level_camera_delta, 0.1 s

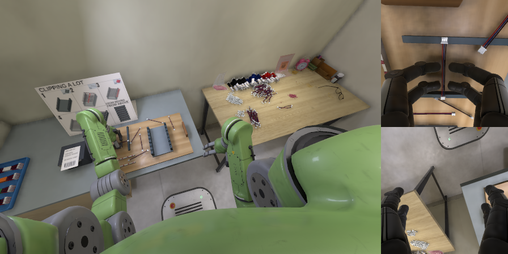R 148 600 229, 0 100 10, -100 0 3, 126, tips 18 -79 144, 18 78 144, -18 78 144, -18 -78 144. L -428 695 320, 0 100 0, -31 0 95, 11, tips 18 13 131, 18 -14 131, -18 -14 131, -18 14 131. Base. Camera 713, 0 85 53, 100 0 0

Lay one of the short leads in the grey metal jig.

R500500500500500500500t500500500i500500500m500500500r500500500 L501502499500500500499t500500500i500500500m500500500r500500500 B500500500
